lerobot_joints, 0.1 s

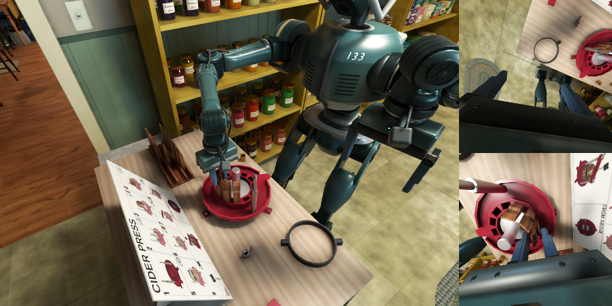R joints 88 18 -94 74 -90 85 157, 533 -71 900, -1 0 -100, 98 -19 -1, 25. L joints 113 59 -89 109 -71 106 -127, 400 269 1096, 0 0 -100, 0 -100 0, 110. Torso joints 370. Base. Camera 828 327 1438, -49 -57 -66, -74 67 -4
{"right_j1.pos": 88.3, "right_j2.pos": 18.4, "right_j3.pos": -94.2, "right_j4.pos": 74.2, "right_j5.pos": -89.9, "right_j6.pos": 85.2, "right_j7.pos": 156.7, "right_grip.pos": 23, "left_j1.pos": 113.5, "left_j2.pos": 59.3, "left_j3.pos": -88.8, "left_j4.pos": 109.1, "left_j5.pos": -71.1, "left_j6.pos": 105.9, "left_j7.pos": -127.3, "left_grip.pos": 100, "t1.pos": 369.6, "forward.pos": 0.0, "left.pos": 0.0, "turn_left.pos": 0.0}

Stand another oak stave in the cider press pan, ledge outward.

{"right_j1.pos": 89.0, "right_j2.pos": 18.5, "right_j3.pos": -93.8, "right_j4.pos": 74.5, "right_j5.pos": -89.4, "right_j6.pos": 85.9, "right_j7.pos": 156.8, "right_grip.pos": 23, "left_j1.pos": 113.5, "left_j2.pos": 59.3, "left_j3.pos": -88.8, "left_j4.pos": 109.1, "left_j5.pos": -71.1, "left_j6.pos": 105.9, "left_j7.pos": -127.3, "left_grip.pos": 100, "t1.pos": 369.7, "forward.pos": -0.1, "left.pos": -0.1, "turn_left.pos": 0.0}
